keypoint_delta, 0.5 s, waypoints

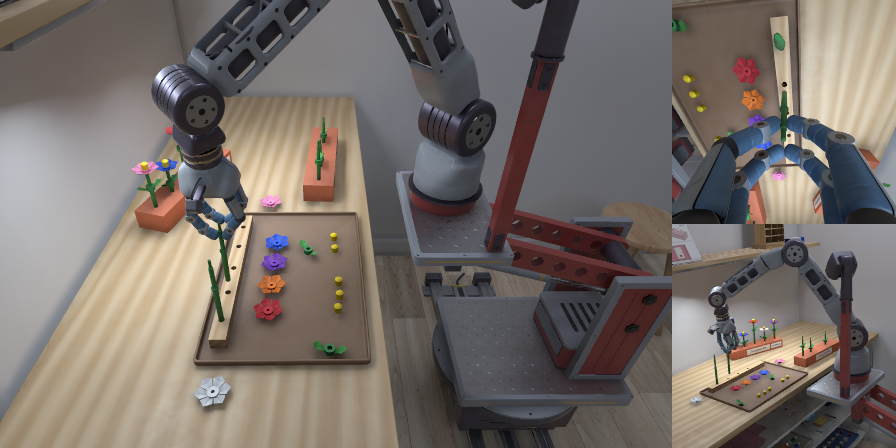R -197 490 641, 1 99 17, -100 0 4, 4, tips 18 -10 147, 18 10 147, -18 7 146, -18 -7 146. Base. Camera 658, 1 60 80, 100 -1 0

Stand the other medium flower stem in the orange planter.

R516470695496499501505499501t500503498i500495498m500499499r500501499 B500500500
